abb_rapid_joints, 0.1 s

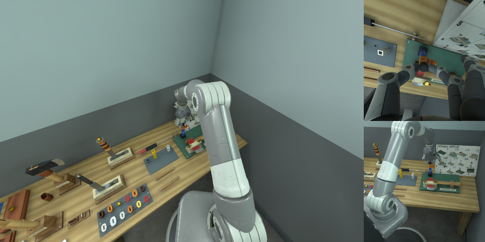R joints -21 44 0 83 -19 61 44, 663 222 199, 3 -3 -100, 79 -61 4, 19, tips 0 -23 176, 30 96 176, 0 19 178, -30 95 176. Torso joints 807. Base. Camera 19 165 916, 68 7 -73, 10 -99 0
MoveAbsJ [-21.1,44.5,0.0,82.7,-18.8,60.5,44.0], vmax, fine, tool0;
g_MoveTo 19.0;
Set_thumb [0.0,-23.5,175.6];
Set_index [30.3,95.8,175.7];
Set_middle [0.0,18.8,177.8];
Set_ring [-30.3,95.4,175.7];
Set_torso [806.9];
Set_base [0.0,0.0,0.0];

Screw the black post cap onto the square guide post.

MoveAbsJ [-22.6,44.7,-2.3,82.3,-17.2,61.1,51.7], vmax, fine, tool0;
g_MoveTo 4.2;
Set_thumb [0.0,-19.1,174.6];
Set_index [30.3,98.7,174.5];
Set_middle [0.0,10.9,175.0];
Set_ring [-30.3,98.8,174.4];
